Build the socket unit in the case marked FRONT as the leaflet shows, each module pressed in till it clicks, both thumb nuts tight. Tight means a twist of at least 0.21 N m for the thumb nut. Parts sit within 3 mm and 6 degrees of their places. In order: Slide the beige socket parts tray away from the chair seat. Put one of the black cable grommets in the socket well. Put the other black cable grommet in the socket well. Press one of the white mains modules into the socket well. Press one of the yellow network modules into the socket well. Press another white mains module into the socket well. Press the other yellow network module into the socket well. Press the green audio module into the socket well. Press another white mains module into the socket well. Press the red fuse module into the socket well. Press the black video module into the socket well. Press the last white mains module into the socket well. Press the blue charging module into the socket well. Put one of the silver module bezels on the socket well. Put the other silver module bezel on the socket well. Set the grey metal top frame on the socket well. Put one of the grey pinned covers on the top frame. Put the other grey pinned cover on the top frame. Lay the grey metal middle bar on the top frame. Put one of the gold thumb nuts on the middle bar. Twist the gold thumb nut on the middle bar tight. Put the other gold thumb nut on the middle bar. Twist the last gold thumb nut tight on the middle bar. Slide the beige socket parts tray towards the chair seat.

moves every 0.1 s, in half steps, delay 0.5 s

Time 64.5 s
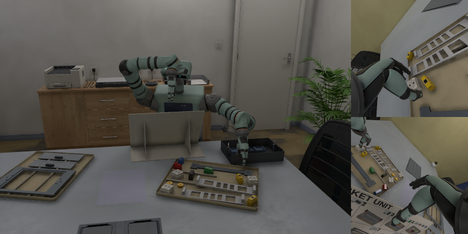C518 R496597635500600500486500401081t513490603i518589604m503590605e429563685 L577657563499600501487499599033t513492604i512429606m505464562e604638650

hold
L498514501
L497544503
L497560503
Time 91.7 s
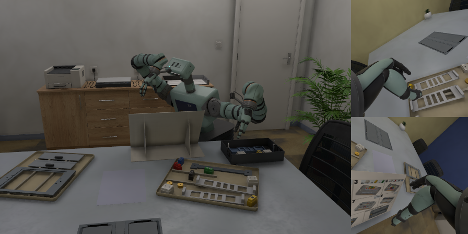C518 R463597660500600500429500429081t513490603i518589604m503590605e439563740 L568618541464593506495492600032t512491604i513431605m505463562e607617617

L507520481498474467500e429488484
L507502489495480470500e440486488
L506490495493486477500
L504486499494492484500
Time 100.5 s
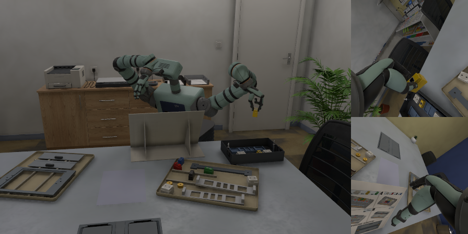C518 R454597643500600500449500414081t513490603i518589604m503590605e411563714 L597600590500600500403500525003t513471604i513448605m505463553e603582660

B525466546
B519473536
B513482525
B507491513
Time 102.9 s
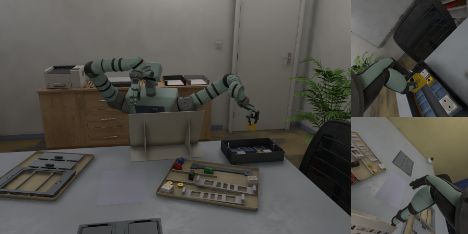C518 R450597616500600500485500401081t513490603i518589604m503590605e383563666 L603633621500600500401500486003t513471604i513448605m505463553e584586693

L498532504
L498522504
L498510501
hold
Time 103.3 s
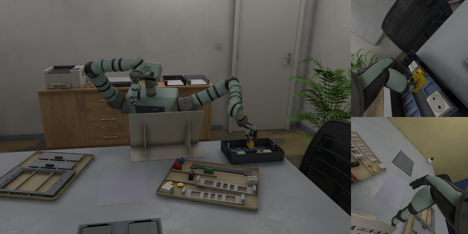C518 R450597616500600500485500401081t513490603i518589604m503590605e383564666 L603658622500600501401500486004t513471604i513448605m505462552e586590690

hold
hold
hold
hold
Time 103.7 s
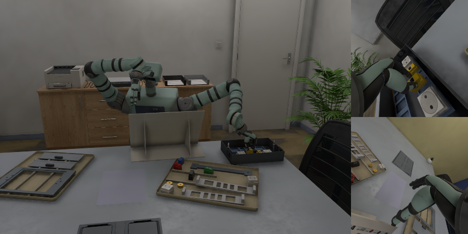C518 R450597616500600500485500401081t513490603i518589604m503590605e383563666 L603668622500600500401500486004t514471604i513448605m505462552e587592687

hold
L498494501
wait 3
L497500500506502498500
L496506498512506498500
L496508498512506498500
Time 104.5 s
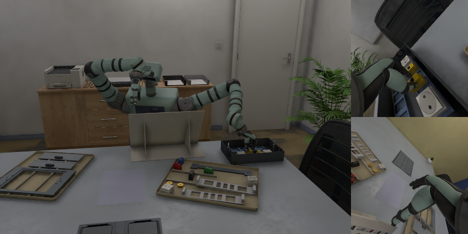C518 R450597616500600500485500401081t513490603i518589604m503590605e383563666 L603668622500600500401500486004t514471604i513448605m505462552e587592687

L497504500
L500502500502500499500
hold
L500498500i509537476
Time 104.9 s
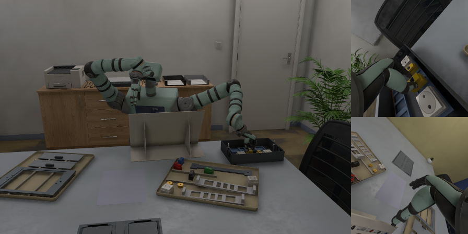C518 R450597616500600500485500401081t513490603i518589604m503590605e383563666 L603668622501600503401501487004t514471604i513448605m505462552e587593686

L499496498
L498498501494500500500
L497500505490500501500
L497502508489500499500
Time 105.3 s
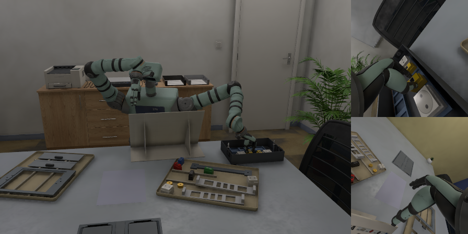C518 R450597616500600500485500401081t513490603i518589604m503590605e383563666 L603670621502600508401502489004t514471604i513448605m505462552e588595683

L497504508490500498500
L497508505
L497512503
L498516501
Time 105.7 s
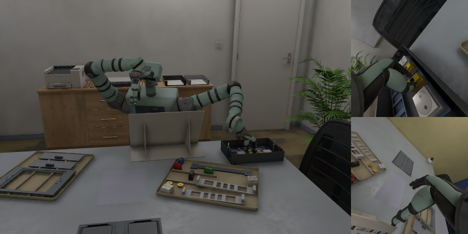C518 R450597616500600500485500401081t513490603i518589604m503590605e383563666 L603671621502600505401502489004t514471604i513448605m505462552e588595683

L498520501
R500498500
L498510501
L498502501
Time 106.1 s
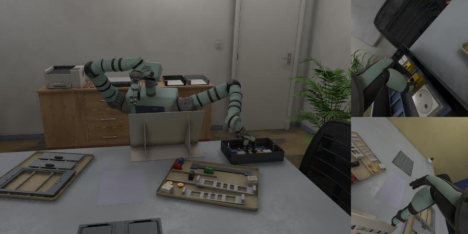C518 R450597616500600500485500401081t513490603i518589604m503590605e384563666 L603671622503600500401503489004t514471604i513448605m505462552e588593685

L498492501
L498490501
hold
hold
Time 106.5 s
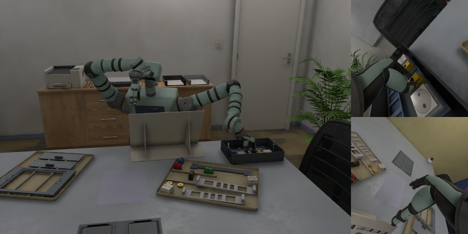C518 R450597616500600500485500401081t513490603i518589604m503590605e384564665 L603673622503600499401503489004t514471604i513448605m505462552e588594684

hold
Lt503471486i506529485
L498490501t501490497i502511497
Lt500501500i500499500
